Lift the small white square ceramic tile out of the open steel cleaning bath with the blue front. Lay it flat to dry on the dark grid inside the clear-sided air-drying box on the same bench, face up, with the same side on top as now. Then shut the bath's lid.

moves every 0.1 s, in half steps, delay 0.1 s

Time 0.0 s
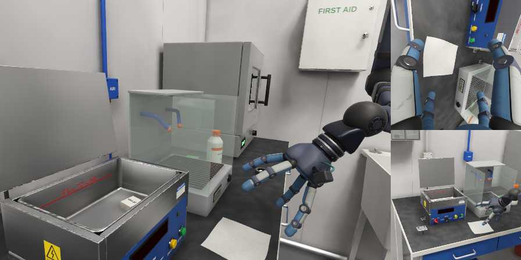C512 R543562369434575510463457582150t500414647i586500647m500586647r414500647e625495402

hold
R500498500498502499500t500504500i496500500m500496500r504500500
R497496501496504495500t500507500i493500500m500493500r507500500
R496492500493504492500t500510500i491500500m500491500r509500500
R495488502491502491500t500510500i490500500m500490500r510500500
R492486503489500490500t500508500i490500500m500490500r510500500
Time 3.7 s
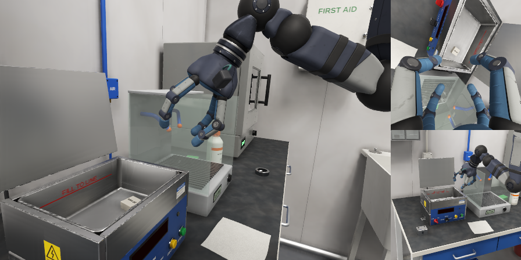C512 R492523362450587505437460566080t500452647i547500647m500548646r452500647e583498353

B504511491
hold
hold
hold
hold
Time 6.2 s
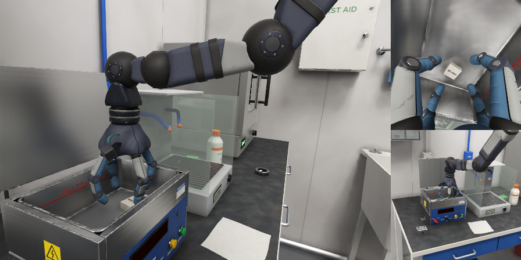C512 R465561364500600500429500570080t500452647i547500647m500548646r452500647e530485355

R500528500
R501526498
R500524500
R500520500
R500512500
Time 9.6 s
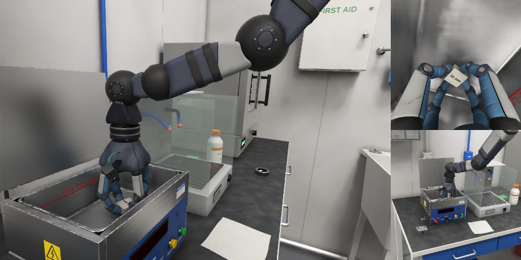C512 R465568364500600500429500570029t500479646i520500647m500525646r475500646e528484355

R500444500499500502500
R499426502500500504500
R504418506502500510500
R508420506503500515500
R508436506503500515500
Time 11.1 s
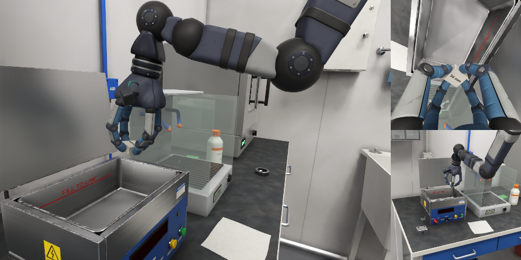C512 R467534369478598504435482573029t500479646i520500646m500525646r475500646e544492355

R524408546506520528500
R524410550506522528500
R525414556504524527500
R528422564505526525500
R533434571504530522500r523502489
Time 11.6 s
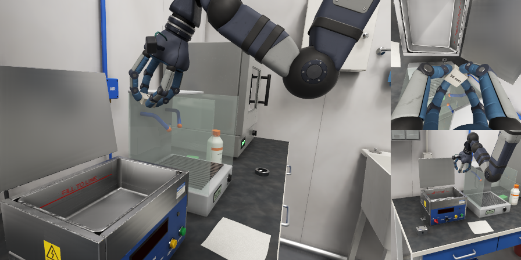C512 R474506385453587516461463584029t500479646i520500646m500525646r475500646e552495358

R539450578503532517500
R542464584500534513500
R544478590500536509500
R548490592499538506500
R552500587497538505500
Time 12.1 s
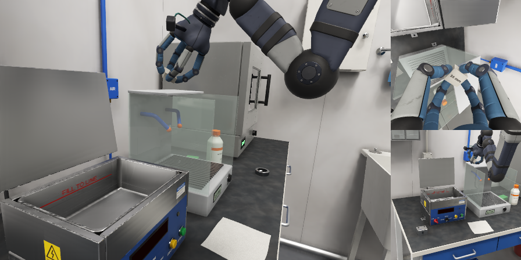C512 R483496406449580531491459591029t500479646i520500646m500525646r475500646e554495362

R559508582495536502500
R567516575493536501500
R573526569492536498500
R569546558488534494500
R559564552483528489500
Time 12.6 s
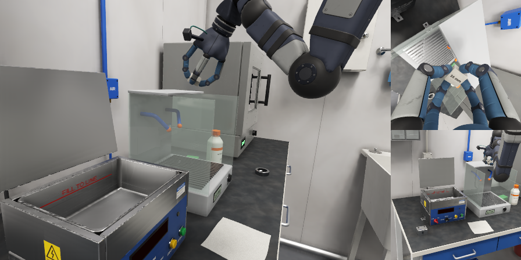C512 R501499428460582542523465591029t500479646i520500646m500525646r475500646e558495367

R541584539482518486500
R523598525480510486500
R510606512480506483500
R502606510480502483500
R498606508479500485500
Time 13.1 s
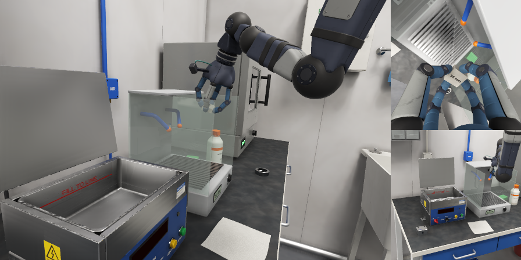C512 R511523437477592531534477591029t500479646i520500646m500525646r475500646e560495369

R498606508479500485500
R494606508479500485500
R489604508479500485500
R487598507480498486500
R488590505484498487500
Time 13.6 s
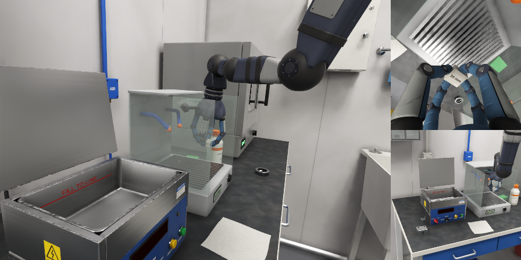C512 R510555439493599509532493595029t500479646i520500646m500525646r475500646e552489381

R492566503488500492500
R495544502493500496500
R497532501495500497500
R497524501
R499522502
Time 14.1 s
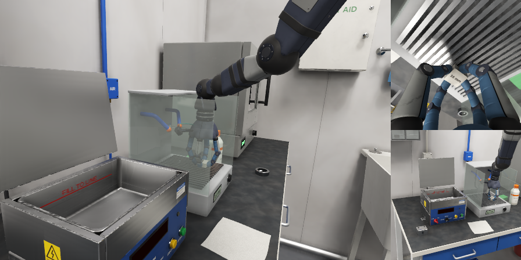C512 R508570439500600500531500595029t500479646i520500646m500525646r475500646e545482389

R500522500
R499512502
hold
hold
Rt500511495i483500492m500484493r517502493
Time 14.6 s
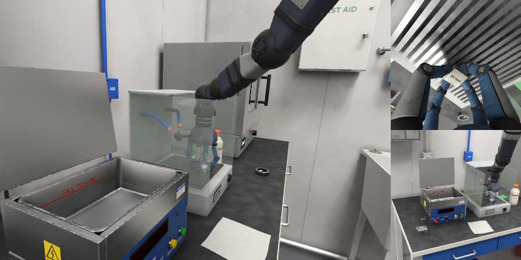C512 R508574440500600500531500595029t500479646i520500647m500525646r475500646e543480392

Rt500504499i494500498m500494498r506501498
Rt500499500i501500500m500501500r499500500
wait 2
Rt500499500i500500499m500500499r499500500
Rt500497500i502500500m500502500r497500500
Rt500492500i509500500m500507500r493500500
Rt500491500i512500500m500509500r490500500
Ri508500500m500506500r490500500
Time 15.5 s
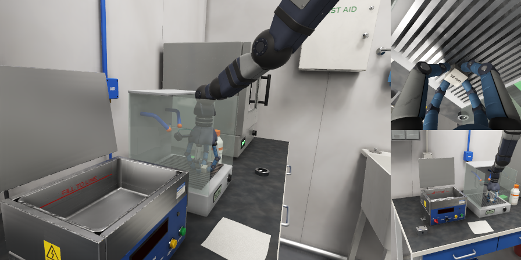C512 R508574440500600500531500595046t500470646i529500647m500532646r468500647e543480392

Rm500502500r492500500
Rm500499500
hold
Rr500500499
Rr501500500
Rr503500500
Rr505500500
R500498500r505500500
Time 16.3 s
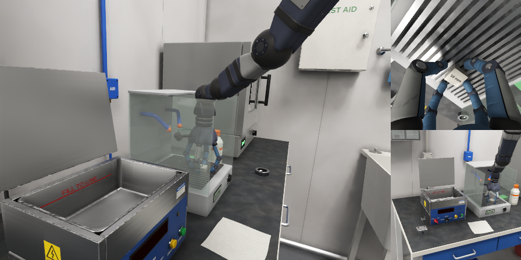C512 R508574440500600500531500595050t500467646i533500647m500534646r462500646e543480392

R500482500
R500462500
R504442497504500502500
R506426496510500507500t500498500i502500500m500502500r499500500
R511412492515500510500t500495500i505500500m500504500r495500500
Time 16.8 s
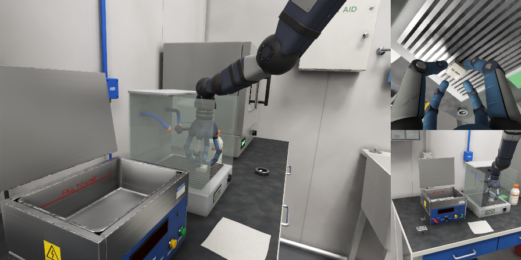C512 R508564439498600503531498595050t500467646i533500647m500534646r467500646e550487384

R513402493520500513500t500495500
R512398490523500516500
R511396492523500516500
R505396491521500515500m500501500
R502394492521500515500
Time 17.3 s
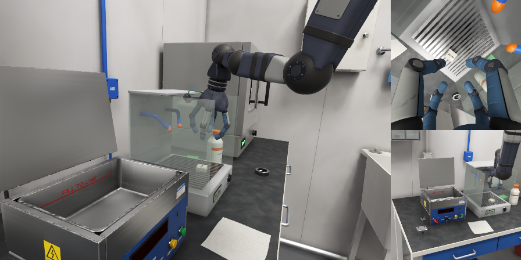C512 R511539438485597520532485593059t500462647i538500647m500537646r462500646e558493372

R498394490521500515500
R496394491521500515500
R484400483520496517500
R470406471519492516500
R451426459512488515500
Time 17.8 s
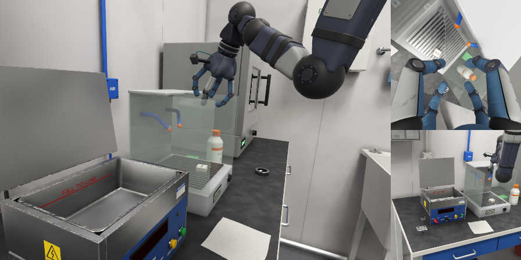C512 R509508434469586540535471589060t500462647i538500647m500538646r462500646e560495367

R433446450509484513500
R422464442505480512500
R416476441503476508500
R409486445502474505500
R405492449502474501500
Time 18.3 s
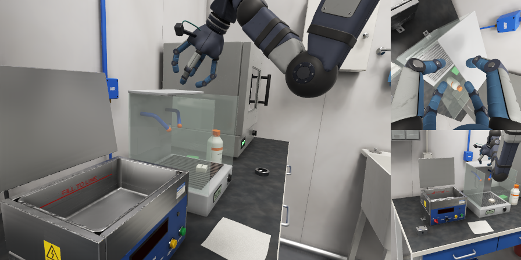C512 R491496421455580539524468592060t500462647i538500647m500538646r462500646e555494366

R405498454501472498500
R404500455502472496500
R402502454502472496500
R402502454502472496500
R403502457505472496500
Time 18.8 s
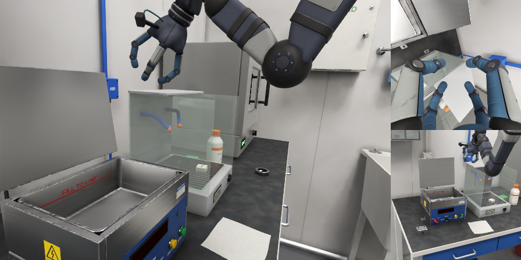C512 R462496406448581527497466594060t500462647i538500647m500538646r462500646e539488367

R406502456505472496500
R418506458503476495500
R434512462501482494500
R456524464498488495500
R474534462495492493500
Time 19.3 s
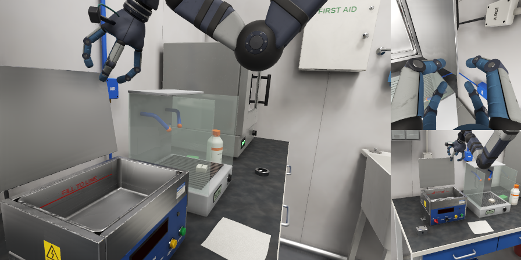C512 R440498394447583518475464590060t500462647i538500647m500538646r462500646e527482365

R488536467495496493500
R491530473495498493500
R497520483
hold
hold
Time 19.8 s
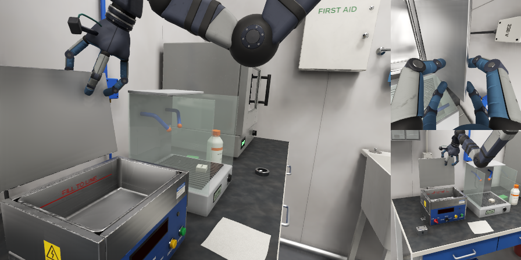C512 R438505387452587514471470591060t500462647i538500647m500538646r462500646e526481363

R500500500
R503500499
R514498494
R529496488501500503500
R549496478500500504500
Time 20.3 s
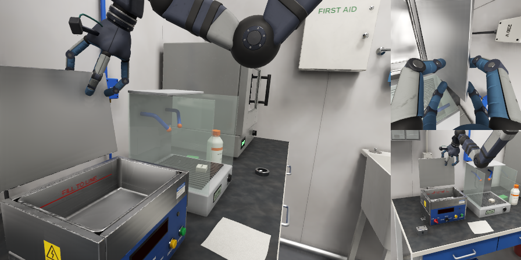C512 R440505386451586514471469591060t500462647i538500647m500538646r462500646e528483362

R566496471499500506500
R577502468501500507500
R578508466501500507500
R576516465499500506500m499499500
R573522468499498506500i499499499
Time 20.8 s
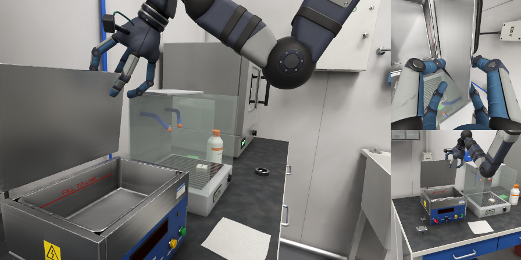C512 R457505379446583514473467591060t500462647i539500647m501538646r462500646e543492357

R572530469500498504500
R570536468498500504500i499499499m498499500
R565542470498500504500
R561548473
R557556475499500502500m499498500
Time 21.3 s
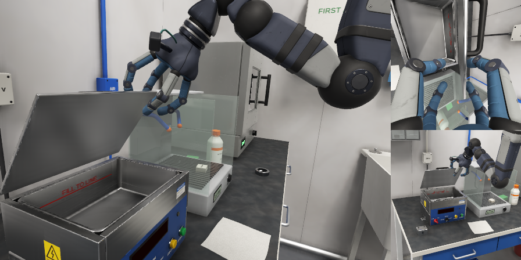C512 R478515370442581513474467591061t500462647i538499646m500539647r462500646e573498350

R554562478498500504500
R548564480497498501500
R541566481
R531564484i500501501m500499500
R527558487498500499500
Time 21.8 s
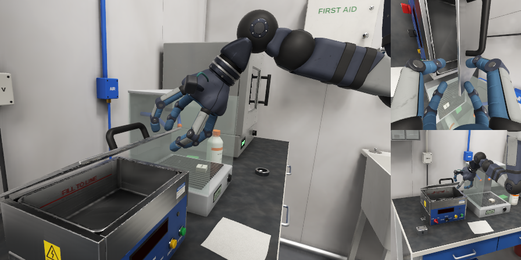C512 R491532365442580511473468591059t500462647i538499646m499538647r462500646e593496346

R520554492m501500500
R514554494m501501500
R510544494
R506532496
R505526498498500499500
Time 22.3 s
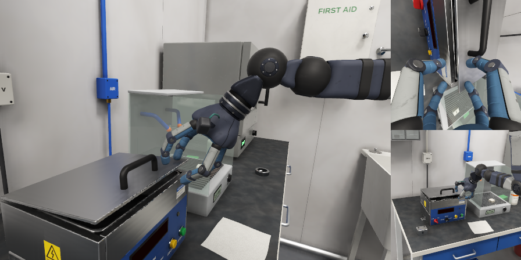C512 R495545363442581510473469591060t500462647i538500647m500538647r462500646e598495346

R504522497
R503512499
hold
Rm498499500
Rm497499500
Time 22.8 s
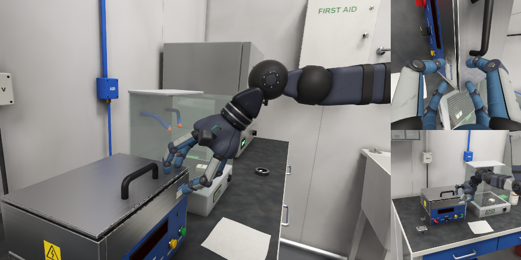C512 R496549362442581510473469591061t500462647i538500647m502539647r462500646e598495345

Rt500498500i502500500m496501500r499500500
R502490496t500495500i505500500m496505500r495500500
R506474496t500492500i509500500m496510500r492500500
R506450496t500490500i511500500m499511500r490500500
R508430497m501508500r492500500
R505422498
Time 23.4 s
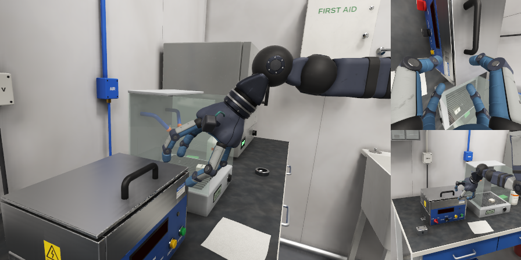C512 R497539362442581510473470591082t500451647i548500647m499549647r452500646e600494345

R501424498t500498500
R498438499
R498458499500500500500
R500478500
hold
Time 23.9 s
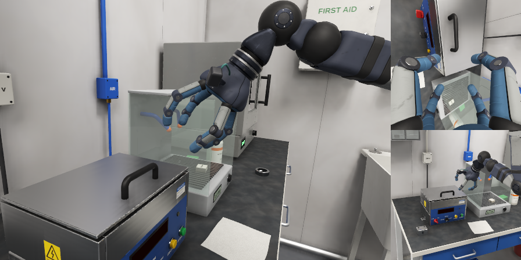C512 R498525361442581509473470591085t500450647i550500647m500550647r450500646e597495345

hold
hold
hold
hold
hold
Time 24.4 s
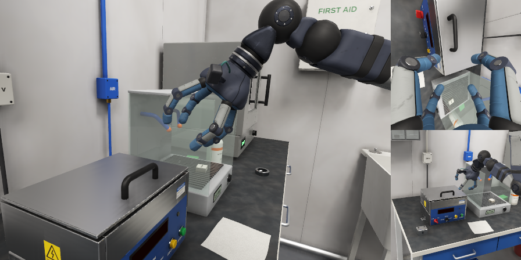C512 R498525361442581509473470591085t500450647i550500647m500550647r450500646e597495345

hold
hold
hold
hold
hold
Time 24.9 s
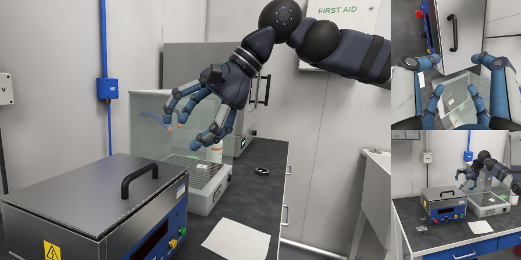C512 R498525361442581509473470591085t500450647i550500647m500550647r450500646e597495345

done
